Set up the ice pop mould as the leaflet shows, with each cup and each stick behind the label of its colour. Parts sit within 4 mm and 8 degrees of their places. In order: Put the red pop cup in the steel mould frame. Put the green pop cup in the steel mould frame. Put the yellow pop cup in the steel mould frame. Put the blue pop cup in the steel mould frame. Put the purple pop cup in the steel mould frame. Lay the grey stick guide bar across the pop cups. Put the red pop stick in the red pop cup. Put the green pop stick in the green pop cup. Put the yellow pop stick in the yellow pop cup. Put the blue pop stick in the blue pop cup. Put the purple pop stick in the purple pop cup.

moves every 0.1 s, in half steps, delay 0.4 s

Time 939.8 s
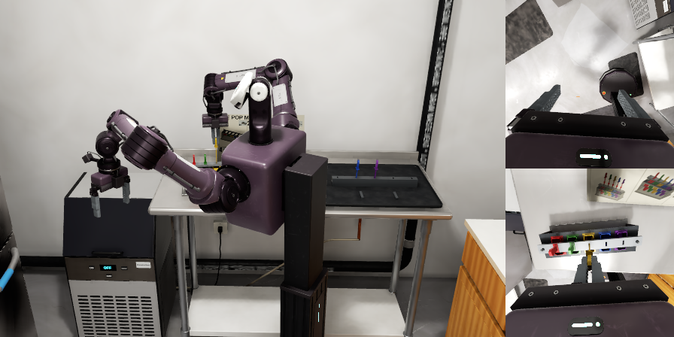C525 R460705768501600500600499509006e533624746 L386693602496600496556506583110e438612555

R498558506
R498548506
R499538504
R499528504
R498520506500500503518
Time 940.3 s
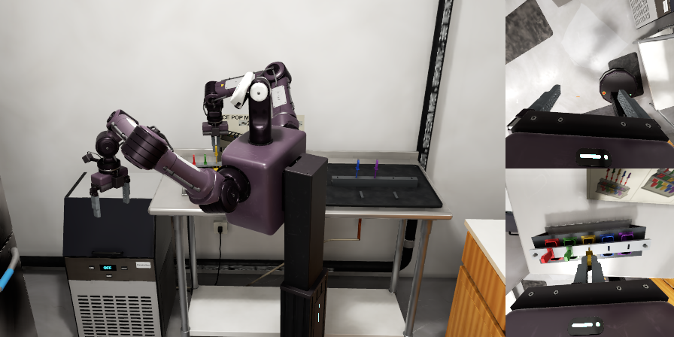C525 R460716768501600500600499509006e532627748 L386693602496600496556506583110e438612555

hold
R498502506500500500500
hold
R498500503
hold
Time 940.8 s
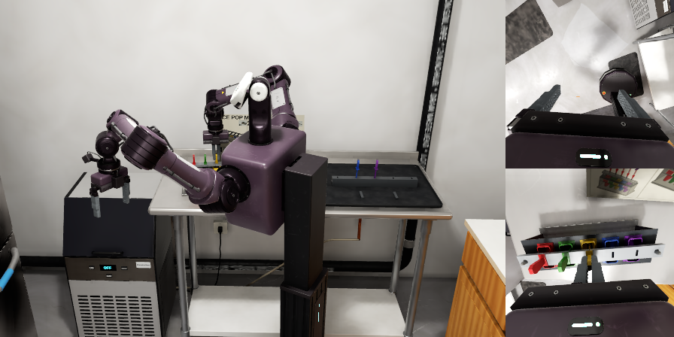C525 R460724768500600501600500509006e532631750 L386693602496600496556506583110e438612555

hold
hold
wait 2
R496502505
hold
hold
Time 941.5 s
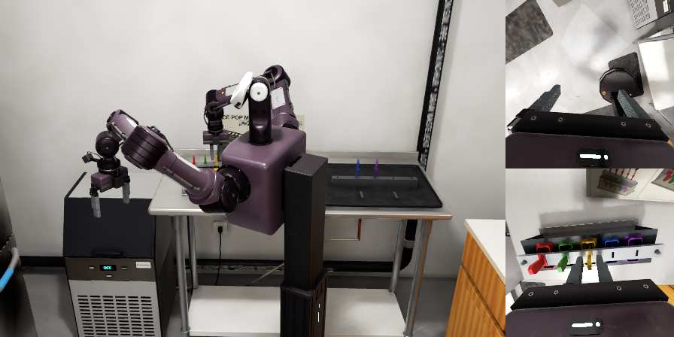C525 R460724767500600501600500509024e531631750 L386693602496600496556506583110e438612555

hold
R498480506
R498458506
R504446508499494502500
R517448511497484500505
R543466523497470500500
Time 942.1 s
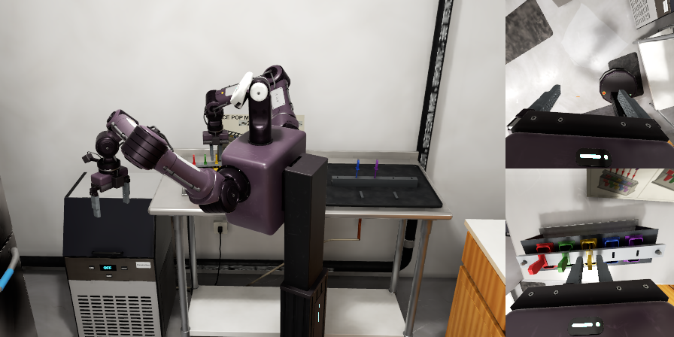C525 R459724767500600501600500509024e531631750 L386693602496600496556506583110e438612555

R567488535497460500500e522470482
R570500537499462502500
R558500533500468500500
R538498522500476500500
R522498514500484500500
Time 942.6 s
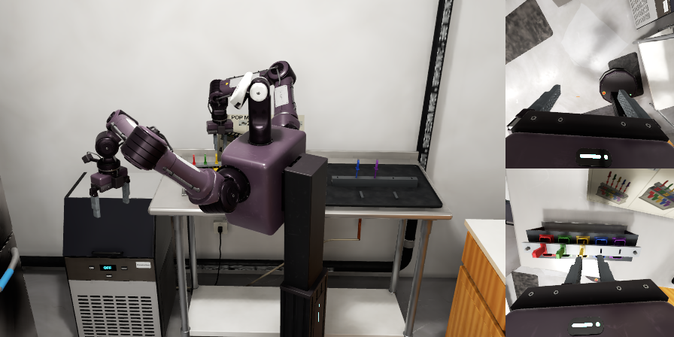C525 R466713770500600500597500526029e537626748 L386693602496600496556506583110e438612555

R509500507
R501502506498498499500
hold
R496500505499500502500
hold
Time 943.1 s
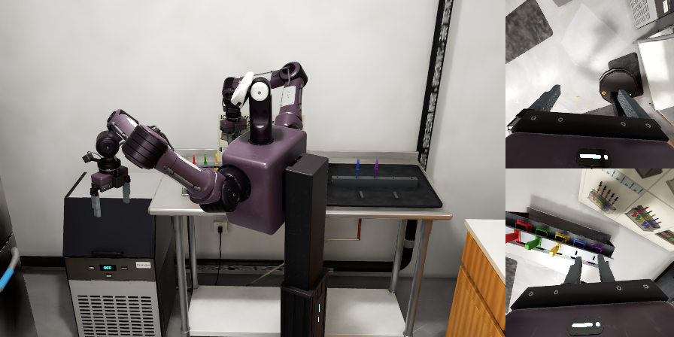C525 R479713775500600500588500548029e547627747 L386693602496600496555506583110e437612555

hold
hold
hold
B498498496
B491493486
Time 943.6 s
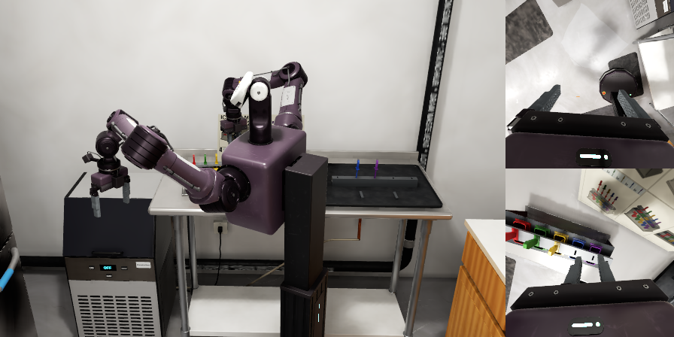C525 R479713775500600500587500548029e548627747 L386693602496600496556506583110e438612555

B481485472
B471477458
L515488517 B463471446
L512490517 B457467436
L501496511502494501500 B454463429
B453461426
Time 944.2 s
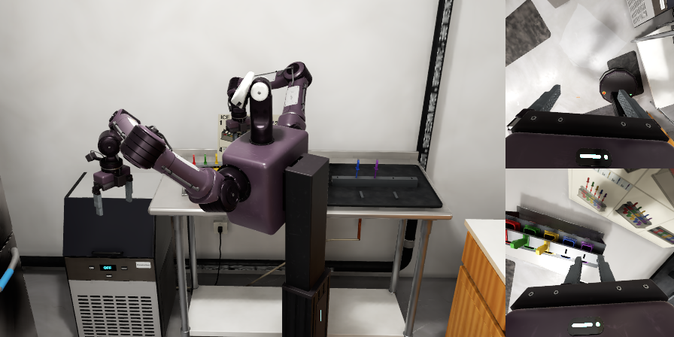C525 R489713777501600500590499545029e558627747 L388694608497600496560505580110e440612560

L472514503500500497500 B454462427
L464520500500502497500 B457466430
B464472436
L456514501 B471480449
B477485466
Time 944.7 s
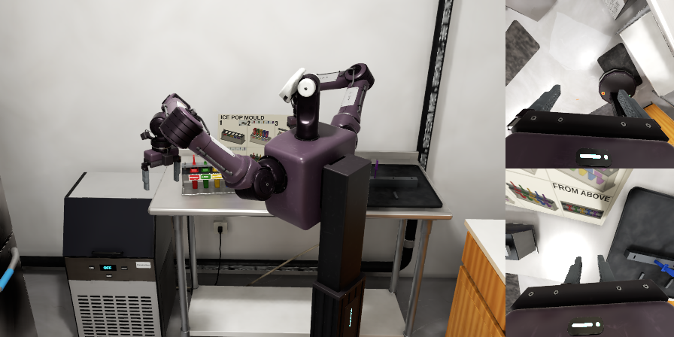C525 R561712782499600500598501522029e613627737 L424690642494600497575507565110e455613583

L435522512 B486491482
R486540505
R524572496481506485500 L483528502
R549592490478508483500 L497528500488494493500
R555592487480508484500 L506536495486494492500
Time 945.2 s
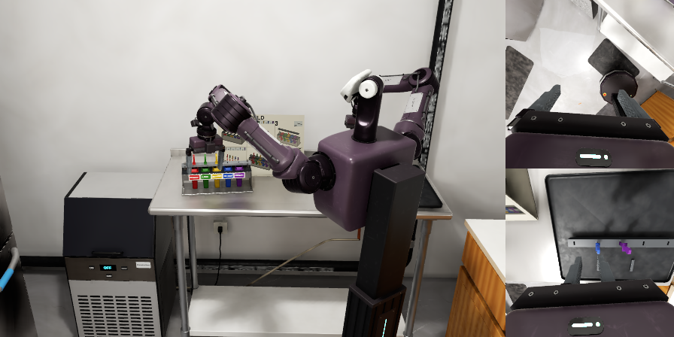C525 R615708775494600504600506502029e648623723 L454689666491600501588507546110e470615607

R546576490483506486500 L506536492
R533562493 L501530493491496493500
R525554494 L492530494
R522552494486506489500
R524554496 L490528497
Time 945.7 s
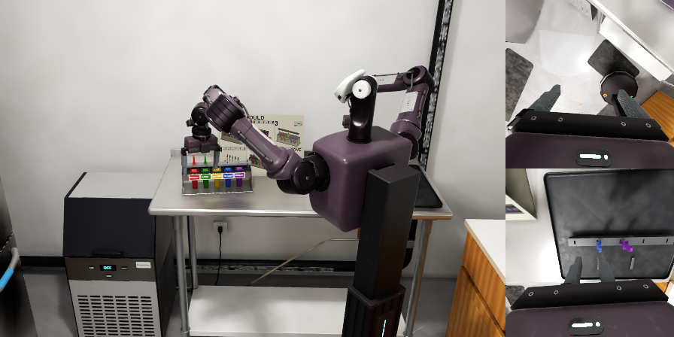C525 R614710774498600502600502501029e648623723 L451691667493600500589507546110e471615609

R528554499
R525554497 L496522499
R529570489487508490500
R535588487489510489500
R541602484487512487500
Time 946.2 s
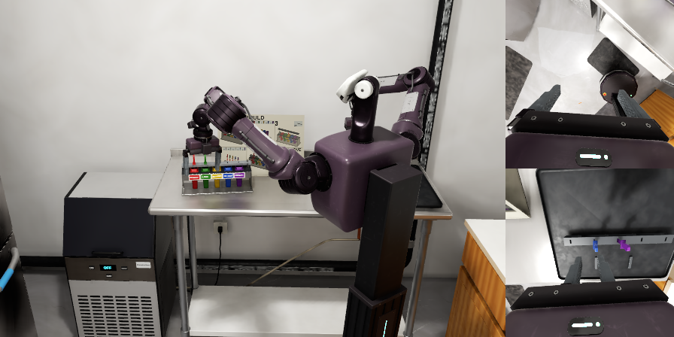C525 R616712773499600500600501501029e648624723 L452692667494600499589506546110e471615609

R543604480486512489500
R542594482487510487500
R540584481485508486500
hold
hold
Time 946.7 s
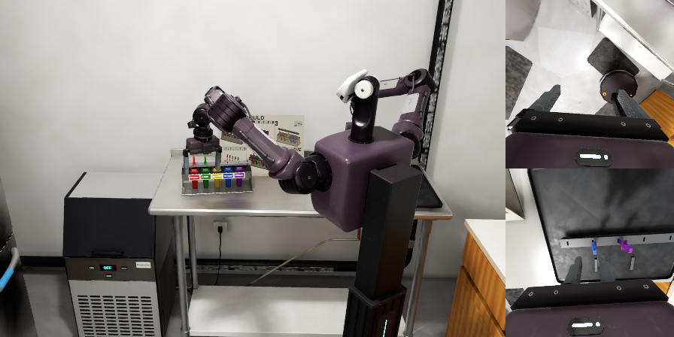C525 R617719772500600500600500497029e649627724 L452692667494600499589506546110e471615609

hold
hold
R535560484
R536564483
R535564481
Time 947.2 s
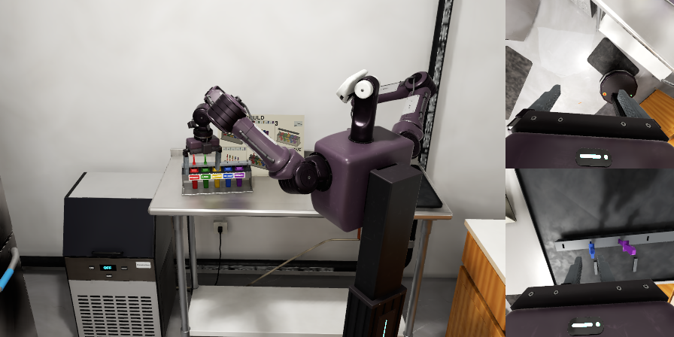C525 R619724772500600500600500494029e651629725 L452692667494600499589506546110e471615609

hold
hold
R540576481
R546590480
R546596480
R542596479
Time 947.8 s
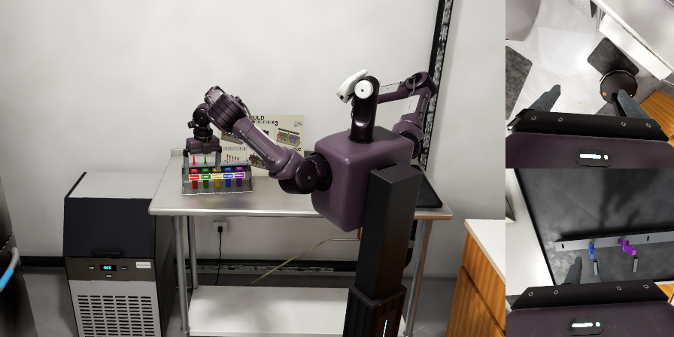C525 R619725771500600500600500494029e651629725 L452692667494600499589506546110e471615609

R540594478
R540588478
R541576476485504486500
hold
hold
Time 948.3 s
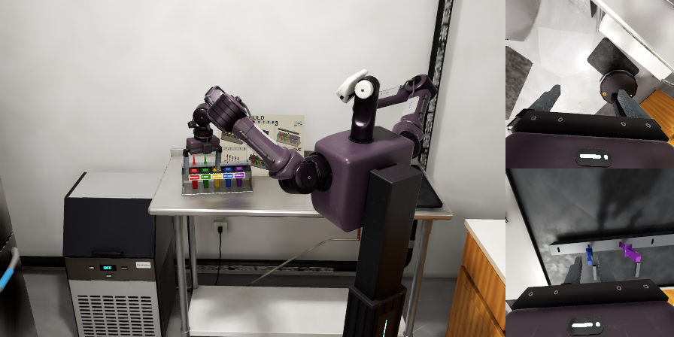C525 R620731772499600500600501494029e652632727 L452692667494600499589506546110e471615609

R540562478485504486471 L492524497
hold
hold
hold
hold
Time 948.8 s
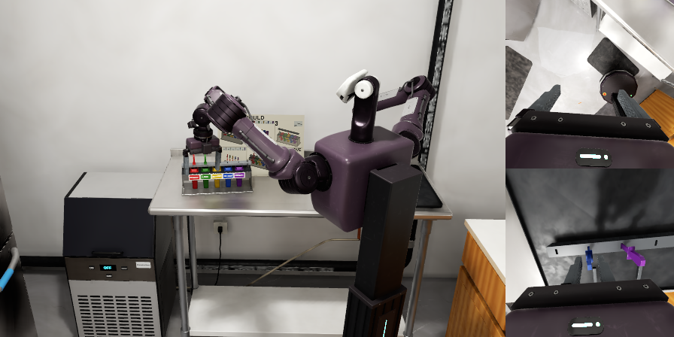C525 R620735772500600500600500494029e651634728 L452692667494600499589506546110e471615609

hold
hold
hold
hold
hold
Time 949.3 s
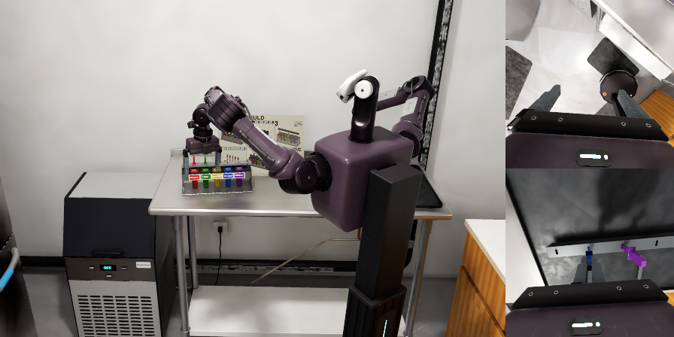C525 R620735772500600500600500494007e651634728 L452692667494600499589506546110e471615609

R540540478
R539518480
R535502481
R532494482484506485500
R528482484484516485500
R523464490485526486500
R518456494486530489500e553456432
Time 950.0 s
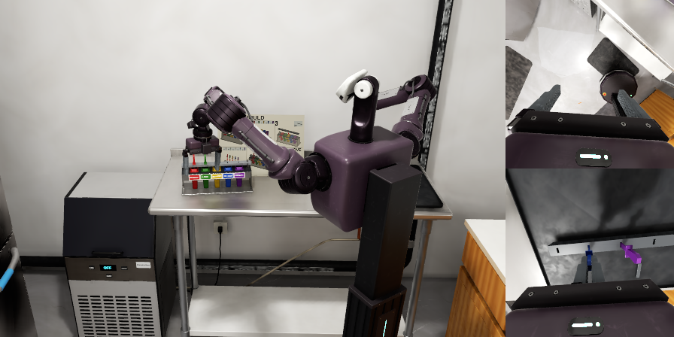C525 R620731772499600500600501494006e652632726 L452692667494600499589506546110e471615609

R514458498486532489500e545454433
R504472511489532489500
R492492527489530491500
R491514534489524491500
R497530533491518493500
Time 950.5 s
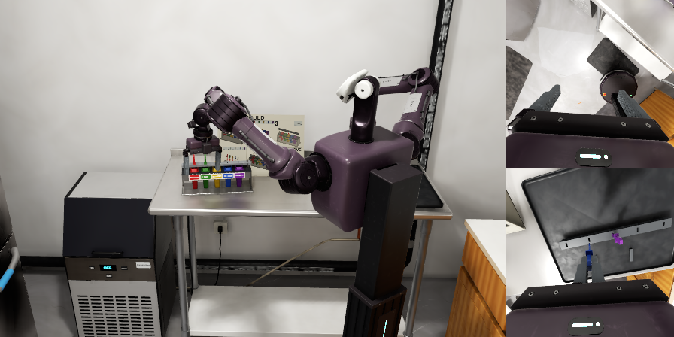C525 R620709772500600500598500480006e650622721 L452692667494600499589506546110e471615609

R507538523
R516540515491508493500
hold
hold
hold
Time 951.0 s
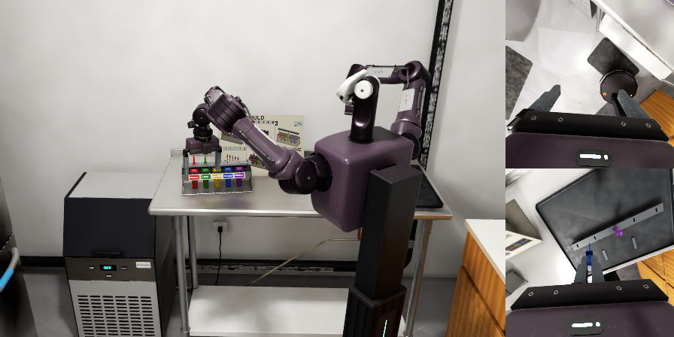C525 R616696776500600500592500461006e641618721 L452692667494600499589506546110e471615609

hold
R511538511
R510536510
hold
hold
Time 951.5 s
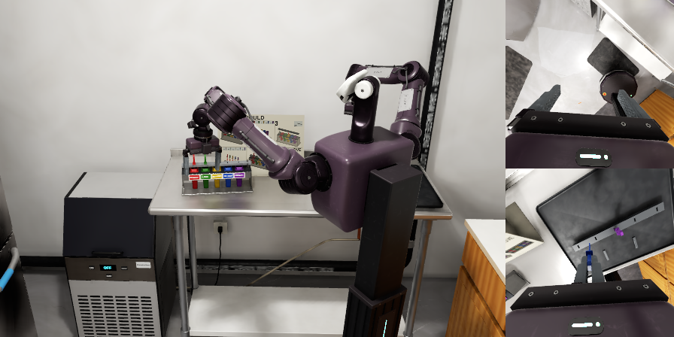C525 R615697777500600499591500459006e640618722 L452692667494600499589506546110e471615609

hold
B502502504
B508509515
L490526497 B516519529
R505536514 B523528542
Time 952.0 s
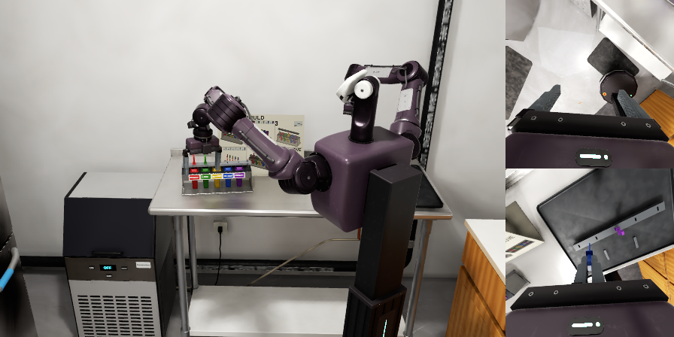C525 R614696777500600499591500460006e640618722 L452692667494600499589506546110e471615609

B529535554
L483532492 B536543564
L510520490 B540547569
R544518489496500499500 L543488493499500502500 B544550568
R546474496503498510500 L558442507504502511500 B543548565
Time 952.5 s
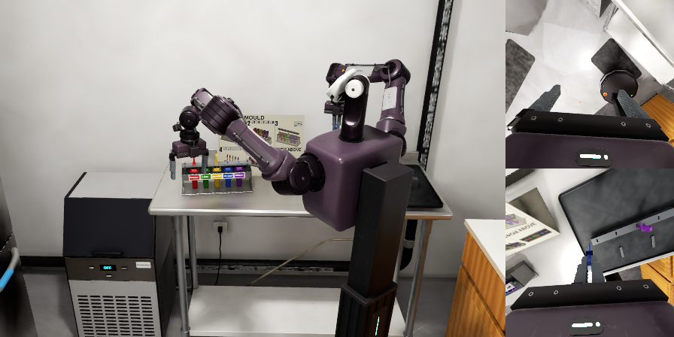C525 R587696782500600499595500469006e623618727 L436692656494600498584507554110e463615602

R545460504503498515500 L561440512505502514500 B535542566
R536476513 L552462518500502510500 B528538563
R523494510 L532484517 B523534555
B519527543
L493502512501498498500 B514519530
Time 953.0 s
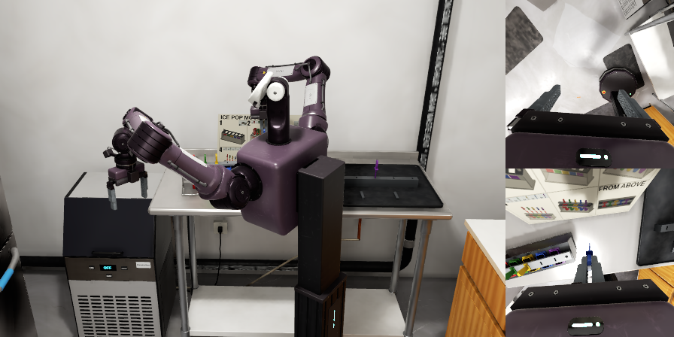C525 R514700779506600498599494492006e573619736 L396697620499600496568504574110e444613567

R491500508499498502500 L495500513 B507509515
hold
hold
L509490517
L495498513
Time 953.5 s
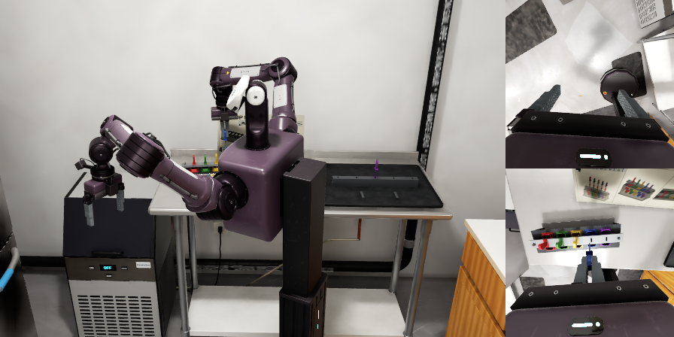C525 R468697766502600500599498511006e537620735 L383693588496600495554506584110e438612545

L484504508503494500500
L486502505
R492500504 L498498506
L505494509500500500500
hold
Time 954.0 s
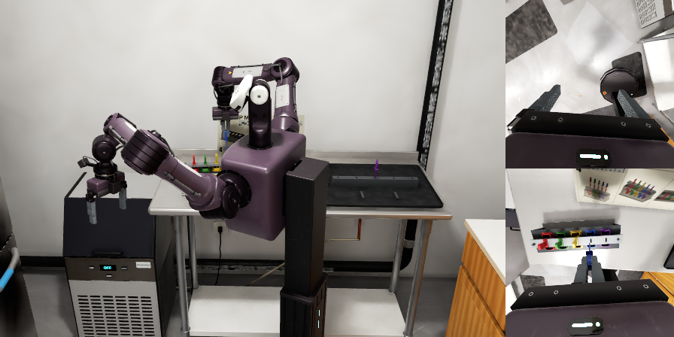C525 R470697767501600499599499512006e536620735 L385692590495600495554507584110e438612545

R512502507500500500500 L508498509
R514506508500502500500
R513512513500504503500
R510516513500504503500
R505518509
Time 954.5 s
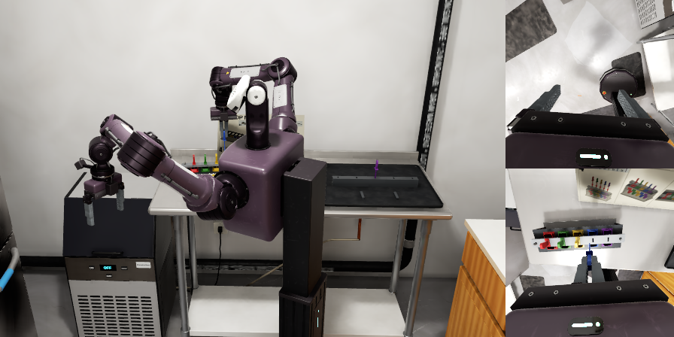C525 R469697767501600500599499512006e536620734 L384692589496600495554506584110e437612544

R501514508
hold
L498496509
L498496509
hold
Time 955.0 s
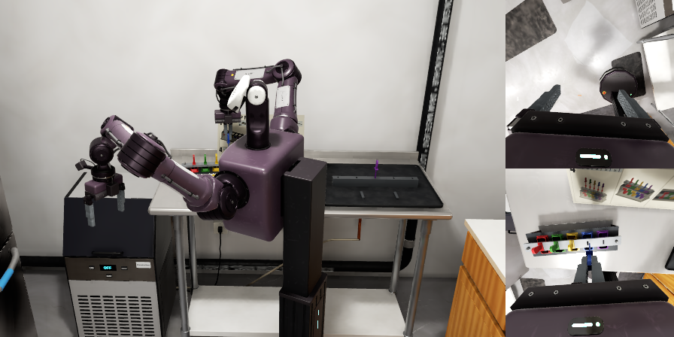C525 R473701768501600501600499510006e540622736 L385693589496600495554506584110e438612544

hold
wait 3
R497498508
hold
R497498508499502502500
hold
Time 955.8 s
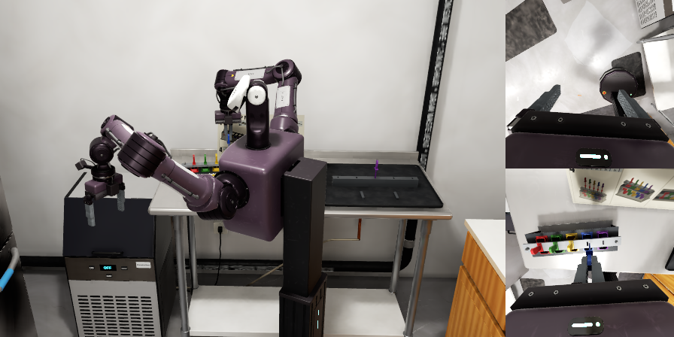C525 R473701768501600501600499510006e540622736 L385693589496600495554506584110e438612544

R496500505499500502500
hold
R492500504
R488502503
R486504502
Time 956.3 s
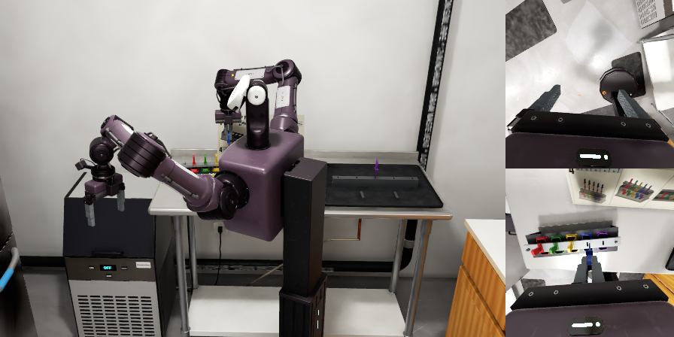C525 R474701769500600501600499509006e540622736 L385693589496600495553506584110e438612544

R489504501
R492504504
R496506505
R496508505
R496508505
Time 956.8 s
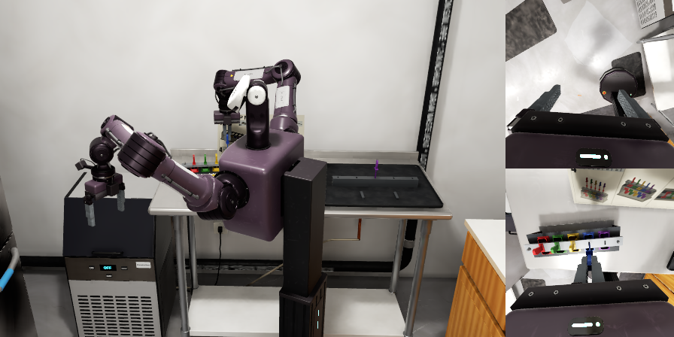C525 R472701768500600501600499509006e539622736 L385693589496600495553506584110e438612544

R496508505
R496508505
R496508505
R496508505
hold
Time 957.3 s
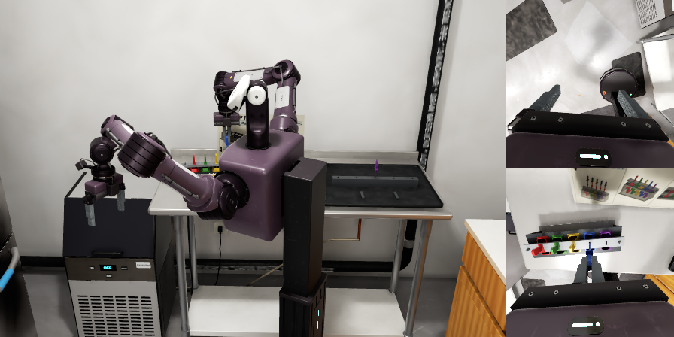C525 R472703768500600501600500509006e539623737 L385693589496600495554506584110e438612544

hold
R496504505
R495520506
R497542508
R497556508
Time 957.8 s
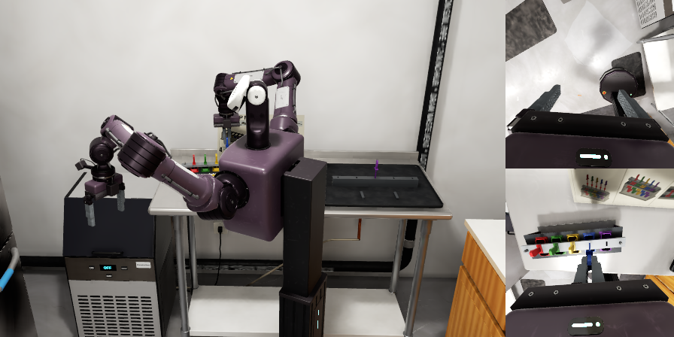C525 R472705768500600501600500509006e539624737 L385693589496600495553506584110e438612544

R495560506
R495552506
R495542506
R496534505
R496526505499500502518
